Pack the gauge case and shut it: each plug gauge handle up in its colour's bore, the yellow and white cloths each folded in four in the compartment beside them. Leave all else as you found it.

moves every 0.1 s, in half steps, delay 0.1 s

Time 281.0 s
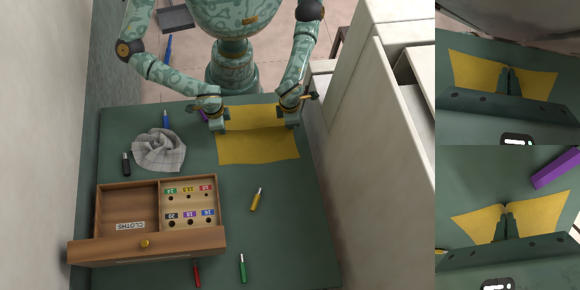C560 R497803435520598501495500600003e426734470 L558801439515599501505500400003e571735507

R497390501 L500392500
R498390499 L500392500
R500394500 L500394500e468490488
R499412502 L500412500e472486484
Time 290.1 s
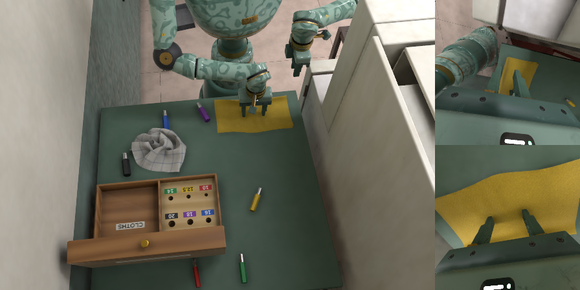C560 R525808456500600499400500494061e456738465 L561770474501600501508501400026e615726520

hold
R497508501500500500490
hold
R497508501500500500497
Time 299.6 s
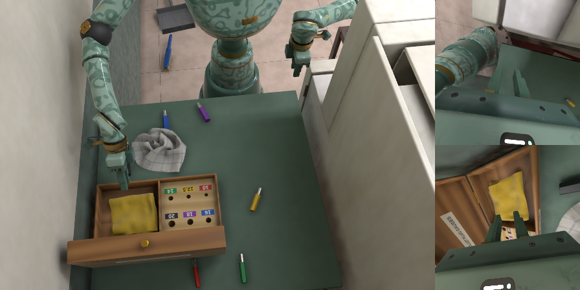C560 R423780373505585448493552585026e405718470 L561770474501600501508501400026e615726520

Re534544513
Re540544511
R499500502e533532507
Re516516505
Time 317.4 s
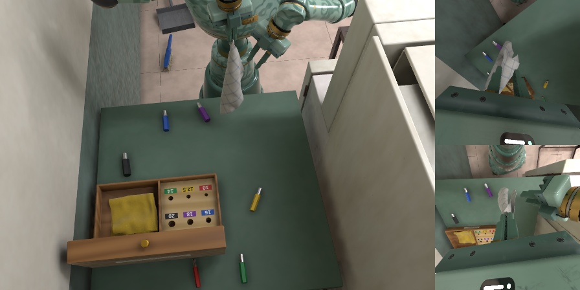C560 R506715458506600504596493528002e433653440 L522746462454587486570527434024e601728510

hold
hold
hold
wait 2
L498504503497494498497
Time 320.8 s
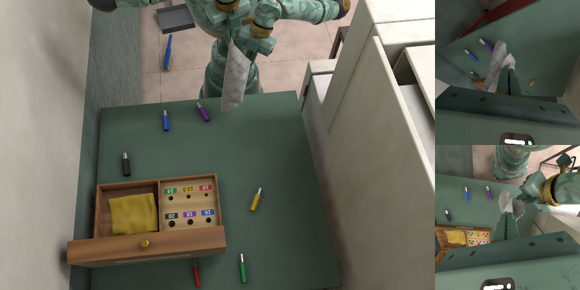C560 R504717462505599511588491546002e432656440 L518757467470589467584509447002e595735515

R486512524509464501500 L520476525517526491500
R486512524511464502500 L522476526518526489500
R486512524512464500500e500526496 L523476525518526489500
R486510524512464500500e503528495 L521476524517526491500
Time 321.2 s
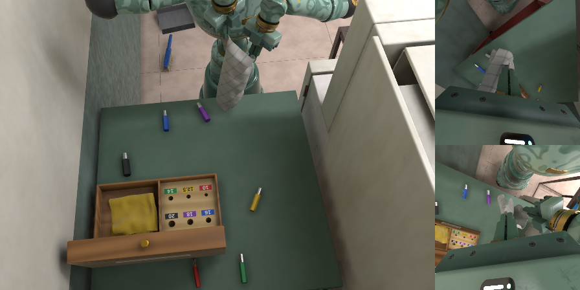C560 R501720468501598519573486567002e431660439 L522752473472594483573510433002e599728509

R486510524511464502500 L521476524517526491500
R486512524509462501500 L523474525518526489500
R486512524510462499500 L524474526518526489500
R484510523510464499500 L523474527517526491500
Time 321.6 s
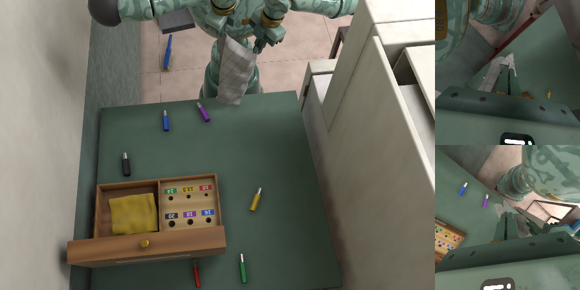C560 R498722473495596527551480583002e432666438 L527747478477597500560514421002e603718502

R484510523511466502500 L523474525517526491500e509460480
R485512522511464502500 L523474525517526491500e505460480
R485512522511464502500 L523476525517526491500e505456480
R484510523510464499500 L523474525515526490500e505454480
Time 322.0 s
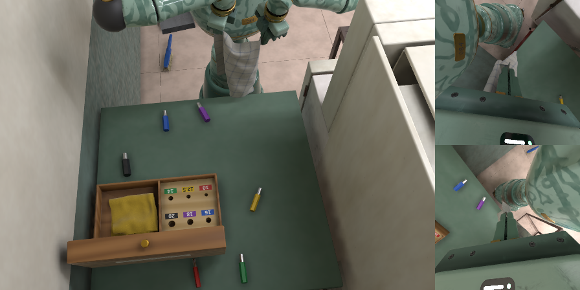C560 R494725478487594532527473592002e434669437 L532742483485598515545520413002e606709498

R484510523510464499500 L523474525516526488500e502456480
R485512522509464501500 L523474525518528489500e499456481
R485512522511464502500 L524474523517526491500e503452483
R485512522512464500500 L526474522517526491500e506444485
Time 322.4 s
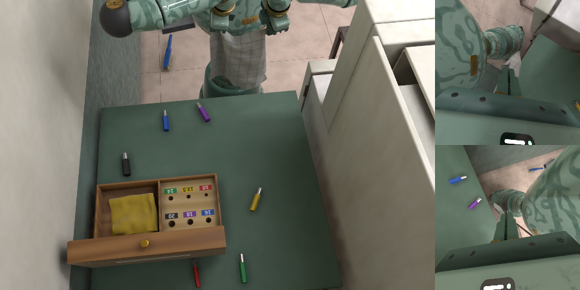C560 R491728482479592534501466594002e437673436 L538736488497596528529528408002e607700494

R486514520510466499500 L525478521517524491500e504444486
R487524515507472500500 L518494517513520494500e501464491
R491532511507480500500 L513512514510514494500e498488496
R496522507504490500500 L508512507506508497500e498498499
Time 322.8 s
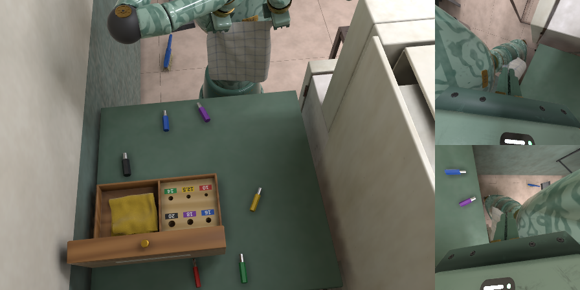C560 R488731487471589534478459589002e441678435 L543733493509592538515537408002e607690491

hold
R499500502500500500500
hold
hold
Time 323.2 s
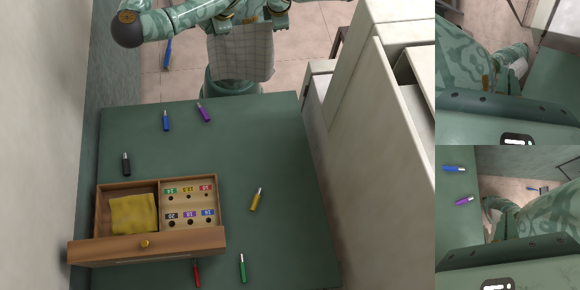C560 R487734487469588535474457587002e441681435 L544734493511591540512539409002e607689491

hold
R498526499504500500500 L501528503502500501500
R498554499506498501500 L501556503506500501500
R498566499506500501500 L502568501507500500500
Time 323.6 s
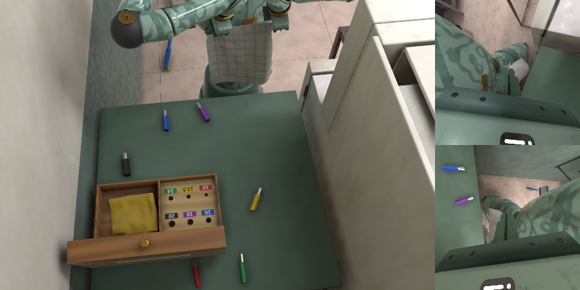C560 R487736487469588536474456586002e441683435 L544737493511591541512539409002e607691492

R499566497504500500500 L502566501506500501500e494560518
R498566499505500499500 L502566501504500500500e494562522
R499564497504500500500 L504564498504500500500
R502556485500500500500 L505556484500500500500
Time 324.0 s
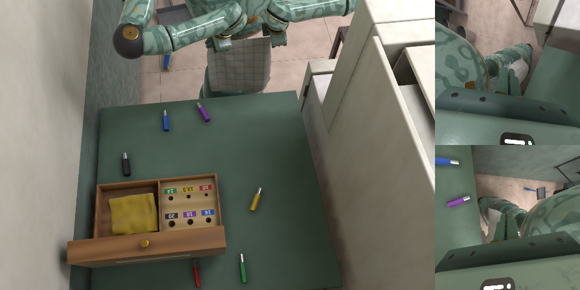C560 R487751487468586540475451584002e439695438 L544751493511588546512545411002e605704495

R506548466497500498500 L507548467496500500500
R509536445492500498500 L510536446491500499500
R513526429487500499500e496504502 L513526429487500499500e484520500
R515520421483500497500 L516522419482502499500e481520501
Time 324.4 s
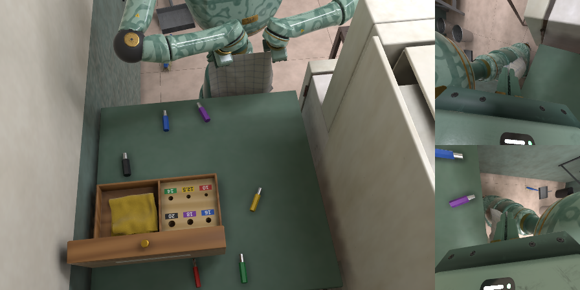C560 R488762480468586539475453584002e438700440 L545762487511589545513543411002e603711497

R515518418483500497500 L517522418482502499500e478518499
R515518418483500497500 L515520418482500499500e474516497
R515518418482500499500 L514520416480500498500e470518496
R516518417482500499500 L514518416480500498500e464520498
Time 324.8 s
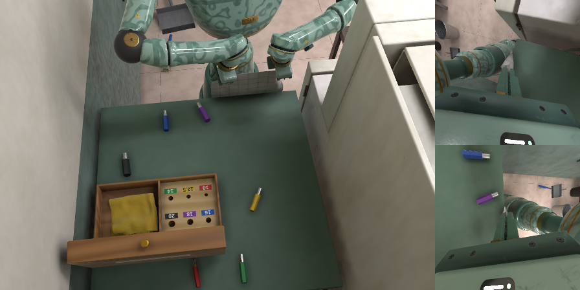C560 R491767463470591529474463589002e438700440 L548767469512593535512533406002e598715497

R516518417481500496500 L516518417480502498500e461520496
R516518417481500496500 L516520417480502498500e459518495
R515518418483502497500 L516520417480500498500e456512493
R515518418483502497500 L516518417481500496500
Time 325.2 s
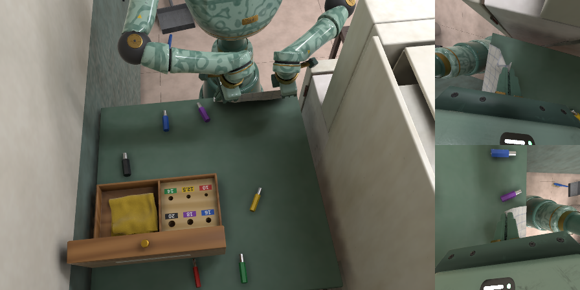C560 R494771445471594518474474593002e441702439 L551772451513596523512522403002e589719496

R515518418480500498500 L516518417480502498500
R515516421482500499500 L515516418480502498500
R514514427485500498500 L512514426482500499500
R510510446488500497500 L510508443487500499500
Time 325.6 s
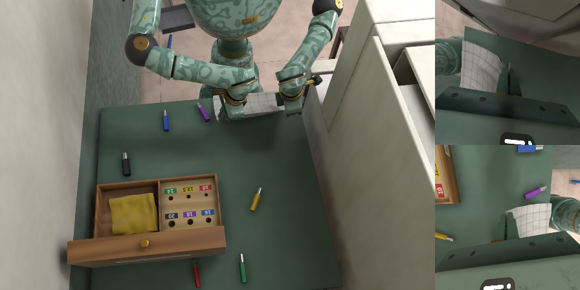C560 R497776428471595507475485596002e445704440 L554776434514598512512511401002e579717492

R506506466490500497500 L506504462489502498500
R503500483
R502498497 L501496494496500500500
hold
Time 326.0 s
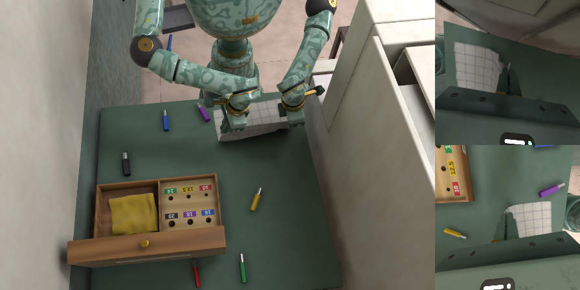C560 R498778420472596502474491596002e448705440 L556778425515599506512504401002e574713489

L501498498
hold
hold
hold
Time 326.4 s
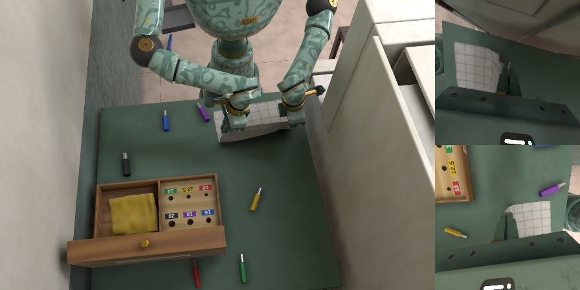C560 R498778420473596501474491596002e448705440 L556778425515599505512503401002e574713489

R500502507500500496500 L500500512499498502500
R499504518499498490500 L500504523498496503500
R501508535500494479500 L499508541497494505500
R500512548501492470500 L498510559495492509500
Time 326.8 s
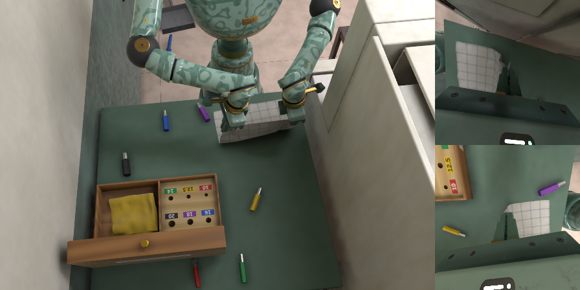C560 R498778422478598501473493596002e445705440 L556778428513599504514502401002e577715491

R500516556500492468500 L498514571494492510500
R499518557497494468500 L499518573492492509500
R497524554491494476500 L497524565488494505500
R494530550483496481500 L496530555484496500500
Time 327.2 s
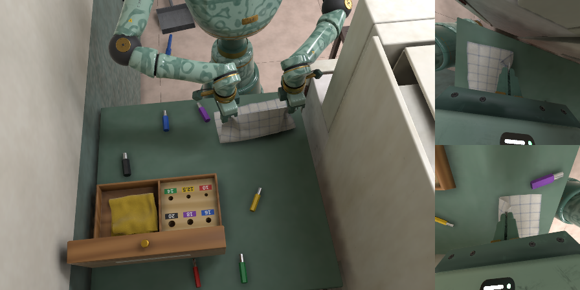C560 R498782434500600498467502594002e431709446 L555782443506600498519497402002e591726503

R492536546479498488500 L494536550480498498500
R491540543476500493500 L495540545477500496500
R492540542472500496500 L494540543472500496500
R491540543472500496500 L493540544472500496500
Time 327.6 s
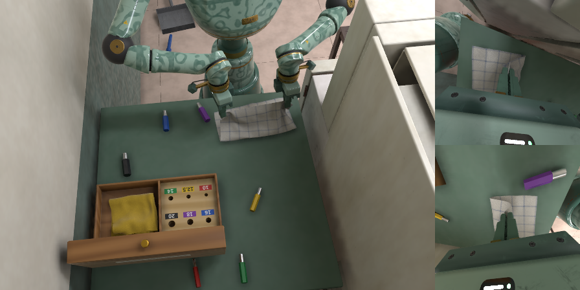C560 R497791445508598480466522592002e424717454 L554791454508598480520479404002e598736518

R491538543472500496500 L493540544473500494500
R492538542473500494500 L494538543473500494500
R492536542475500495500 L495536541475500495500
R492532537477502496500 L494534538477500496500
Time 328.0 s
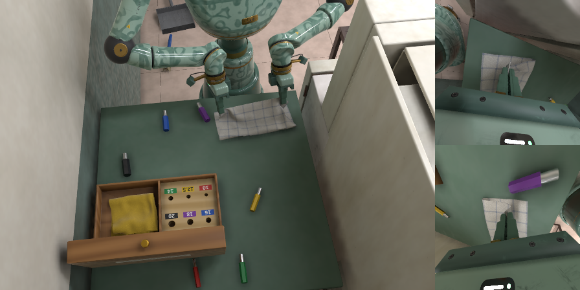C560 R496798453512593464467537587002e423723460 L552798462511593464520462409002e600740528

R495524529481502496500 L495526529481500496500
R496516519488500497522 L498516520488500497522
R497508510 L499506509
hold
